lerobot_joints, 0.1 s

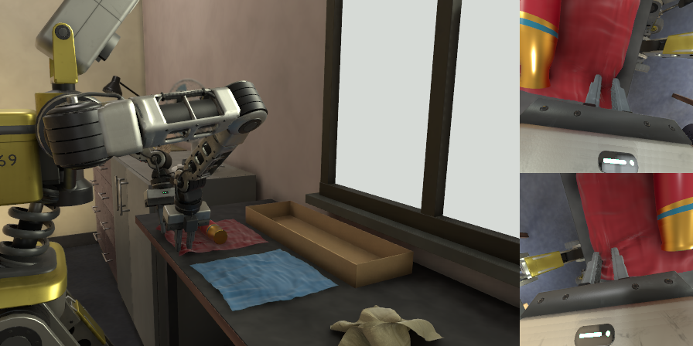R joints 99 -6 -126 101 -95 33 18, 308 125 16, 0 34 -94, 100 1 0, 20. L joints 78 83 -107 122 -90 54 -56, 308 282 16, 1 -34 -94, -100 -1 0, 18. Torso joints 377. Base. Camera -2 -935 414, 44 88 -18, 89 -45 1
{"right_j1.pos": 99.4, "right_j2.pos": -6.5, "right_j3.pos": -125.9, "right_j4.pos": 101.0, "right_j5.pos": -94.5, "right_j6.pos": 32.8, "right_j7.pos": 18.4, "right_grip.pos": 18, "left_j1.pos": 77.6, "left_j2.pos": 83.1, "left_j3.pos": -107.0, "left_j4.pos": 121.6, "left_j5.pos": -89.7, "left_j6.pos": 53.5, "left_j7.pos": -56.4, "left_grip.pos": 17, "t1.pos": 377.1, "forward.pos": 0.0, "left.pos": 0.0, "turn_left.pos": 0.0}

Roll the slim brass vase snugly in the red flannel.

{"right_j1.pos": 99.0, "right_j2.pos": -6.1, "right_j3.pos": -126.0, "right_j4.pos": 99.9, "right_j5.pos": -93.8, "right_j6.pos": 32.8, "right_j7.pos": 17.2, "right_grip.pos": 9, "left_j1.pos": 77.5, "left_j2.pos": 82.1, "left_j3.pos": -106.8, "left_j4.pos": 120.3, "left_j5.pos": -89.2, "left_j6.pos": 53.5, "left_j7.pos": -56.8, "left_grip.pos": 9, "t1.pos": 376.8, "forward.pos": -0.1, "left.pos": 0.0, "turn_left.pos": 0.0}
